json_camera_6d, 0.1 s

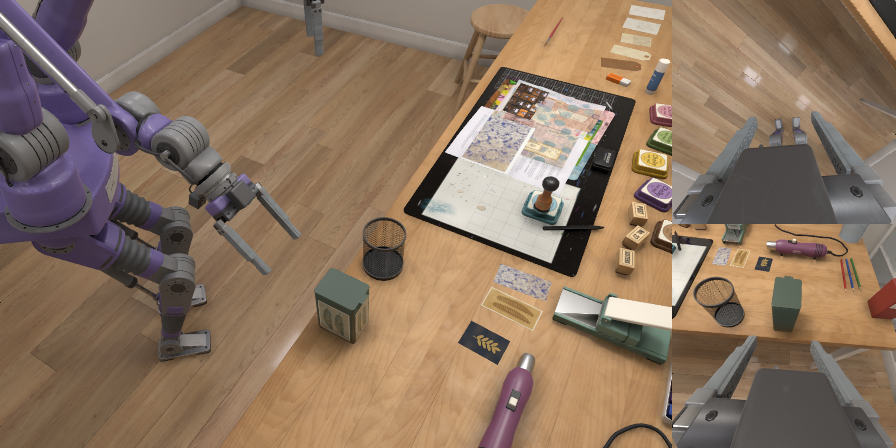R -99 44 879, 63 73 27, -51 65 -56, 80. L -49 -420 1158, 4 67 74, 25 71 -66, 80. Camera 819, -4 -67 -74
{"right": {"position": [-0.099, 0.044, 0.879], "rotation": [0.586, -0.216, -0.781, -0.511, 0.649, -0.564], "gripper": 0.080}, "left": {"position": [-0.049, -0.420, 1.158], "rotation": [0.968, -0.208, 0.140, 0.248, 0.713, -0.656], "gripper": 0.080}}

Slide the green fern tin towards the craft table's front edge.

{"right": {"position": [-0.102, 0.035, 0.869], "rotation": [0.590, -0.211, -0.779, -0.511, 0.650, -0.563], "gripper": 0.080}, "left": {"position": [-0.049, -0.420, 1.158], "rotation": [0.968, -0.208, 0.140, 0.248, 0.712, -0.656], "gripper": 0.080}}
